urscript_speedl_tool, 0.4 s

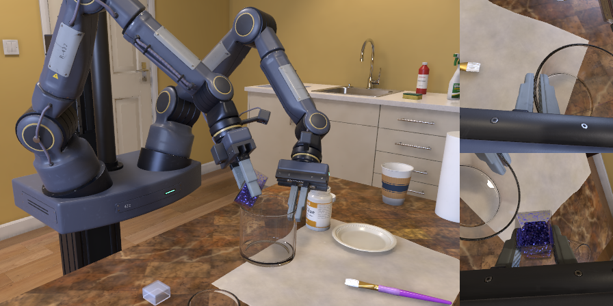R 45 284 749, 36 83 -44, 24 -53 -81, 36. L 141 349 791, -25 71 -66, -93 0 36, 6. Camera 457, 0 26 97, 100 -1 0

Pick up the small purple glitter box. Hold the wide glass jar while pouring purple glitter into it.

speedl(in_tool([-0.007, -0.019, -0.007, -0.17, -0.20, -0.46]), a=5) # right
rq_move(178) # right
speedl(in_tool([0.000, 0.000, 0.000, 0.00, 0.00, 0.00]), a=5) # left
rq_move(247) # left
